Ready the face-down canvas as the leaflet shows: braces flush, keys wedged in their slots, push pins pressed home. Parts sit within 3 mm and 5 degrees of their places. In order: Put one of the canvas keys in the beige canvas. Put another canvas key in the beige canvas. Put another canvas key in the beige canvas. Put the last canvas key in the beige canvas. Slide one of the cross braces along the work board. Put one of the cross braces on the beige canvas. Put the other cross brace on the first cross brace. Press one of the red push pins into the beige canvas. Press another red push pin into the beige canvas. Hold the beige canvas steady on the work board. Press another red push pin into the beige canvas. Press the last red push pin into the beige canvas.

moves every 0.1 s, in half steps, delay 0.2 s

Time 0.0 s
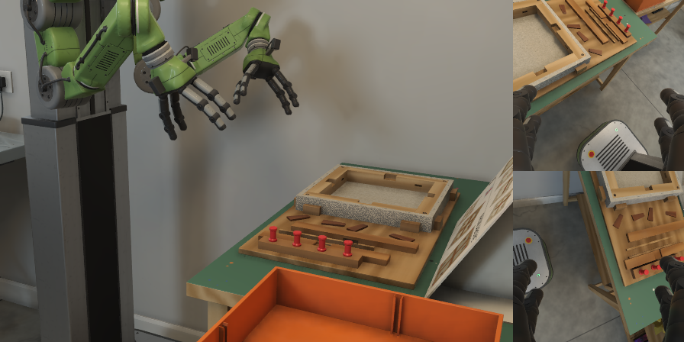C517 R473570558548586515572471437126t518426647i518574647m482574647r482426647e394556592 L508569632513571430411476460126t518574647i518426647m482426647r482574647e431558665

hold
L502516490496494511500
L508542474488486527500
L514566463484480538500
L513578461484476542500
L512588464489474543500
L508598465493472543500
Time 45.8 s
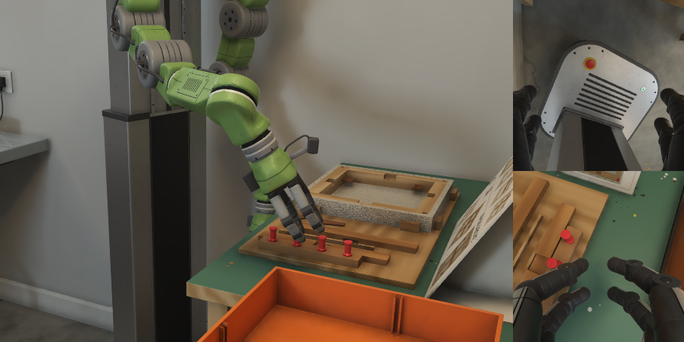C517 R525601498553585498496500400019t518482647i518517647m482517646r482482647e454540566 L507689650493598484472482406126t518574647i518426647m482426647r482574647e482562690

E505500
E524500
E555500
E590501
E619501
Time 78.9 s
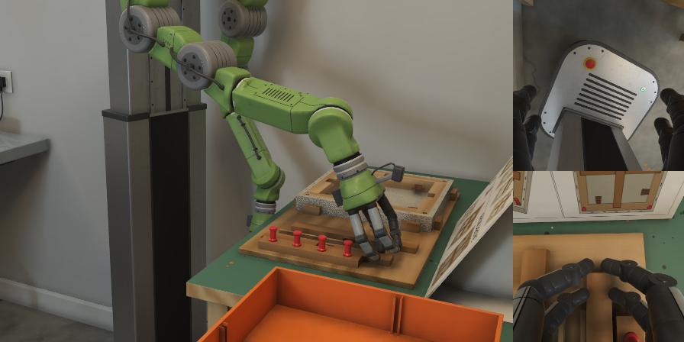C517 R564616510543588480458500409006t518488645i518510644m482517645r482483645e478539566 L507689651493598483472482406126t518574647i518426647m482426647r482574647e482562690

R533506485t500503499i500496499m500490497r500510497
R522506490t500503499i500495499m500488497r500512497
Rt500503499i500495498m500487496r500513496
Rt500503499i500496498m500486495r500514495
Rt500503498i500496497m500484494r500516494
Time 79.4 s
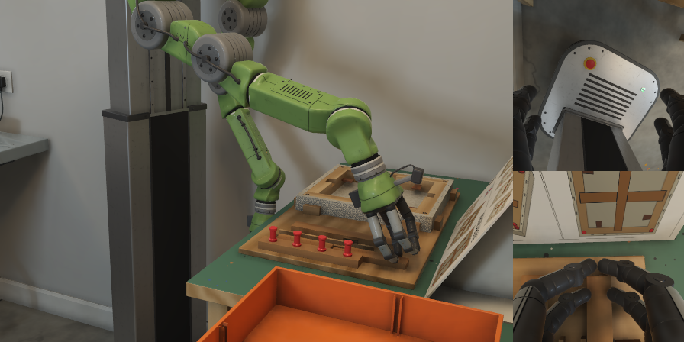C517 R570615507543588480458500409000t518491644i518506643m482517646r482484646e484536562 L507689651493598484472482406126t518574647i518426647m482426647r482574647e482562690

R500500500500500500500t500503498i500496498
hold
hold
hold
R498498501500500500500
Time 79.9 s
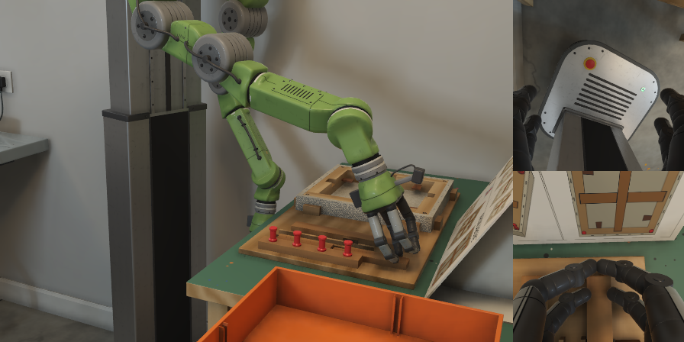C517 R570615507542588480458500409000t518492643i518505642m482517646r482484646e484536562 L507689651493598484472482406126t518574647i518426647m482426647r482574647e482562690

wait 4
Rt500501500i500499500m500487495r500513495
Rt500493502i500508502m500496498r500504498
Rt500485503i500517504m500506500r500494500
Rt500484503i500518504m500508501r500491501
Rm500509501r500490501
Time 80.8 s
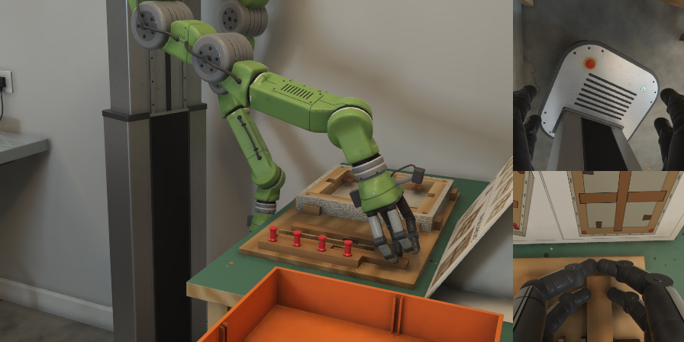C517 R570615507542588480458500409000t518491644i518507643m482517646r482484646e484536562 L507689651493598484472482406126t518574647i518426647m482426647r482574647e482562690

Rm500505501r500495501
hold
hold
Ri500501500
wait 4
R498498501499500498500
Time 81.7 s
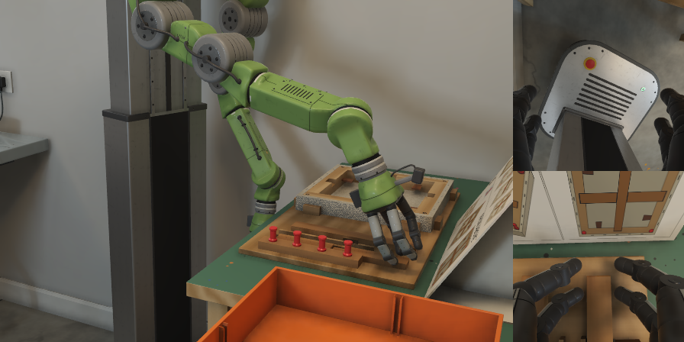C517 R570615507542588480458500409034t518475647i518525647m482525647r482475647e484536562 L507689651493598484472482406126t518574647i518426647m482426647r482574647e482562690

R499498503
R498498504501500497500
hold
hold
hold
R500492500
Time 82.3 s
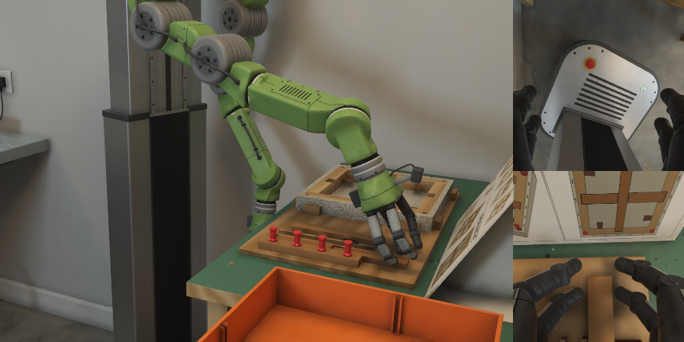C517 R570615508544588480458500409034t518475647i518525647m482525647r482475647e483536563 L507689651493598484472482406126t518574647i518426647m482426647r482574647e482562690

R502482499
R500466500
R498450501
R498440501
R498440501
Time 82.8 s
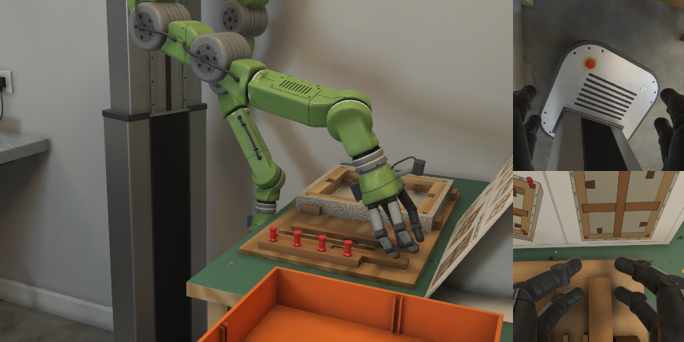C517 R571609507544588480458500409034t518475647i518525647m482525647r482475647e482535563 L507689650493598484472482406126t518574647i518426647m482426647r482574647e482562690

R498462501
hold
hold
hold
hold
